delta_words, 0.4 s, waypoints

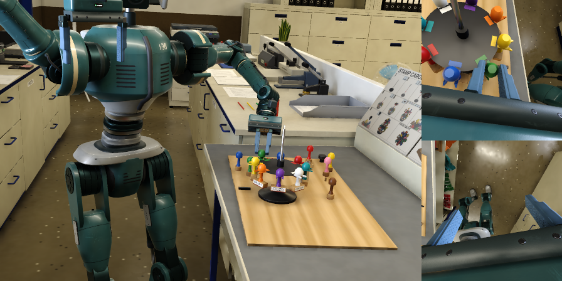R -239 141 1002, 0 100 0, -80 0 -60, 110. L 196 483 1464, -11 74 -66, -99 0 16, 23. Base. Camera 621, 2 30 95, 100 -5 0

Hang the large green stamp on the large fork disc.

R right 0 L right 6 down 6 near 7 tipaway 0 close 23 B500500500
